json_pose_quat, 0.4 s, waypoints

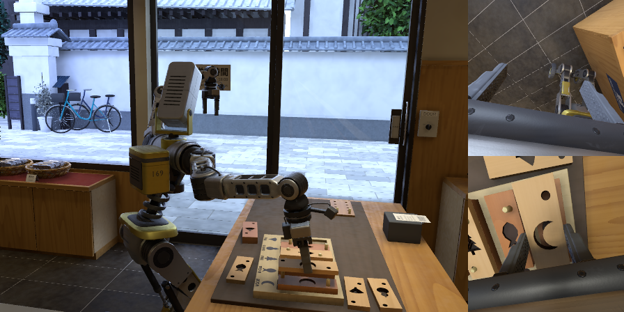R 43 -784 935, 17 -13 -98, -65 -76 -1, 51. L 432 377 1220, 0 0 -100, 0 -100 0, 110. Base. Camera -669 -1504 1403, 55 82 -19, 83 -55 2
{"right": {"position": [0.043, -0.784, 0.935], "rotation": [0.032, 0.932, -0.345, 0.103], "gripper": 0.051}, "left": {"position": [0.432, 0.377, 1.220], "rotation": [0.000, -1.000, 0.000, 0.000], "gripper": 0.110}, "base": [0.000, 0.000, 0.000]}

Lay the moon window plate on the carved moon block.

{"right": {"position": [0.039, -0.791, 0.936], "rotation": [0.037, 0.929, -0.353, 0.102], "gripper": 0.041}}
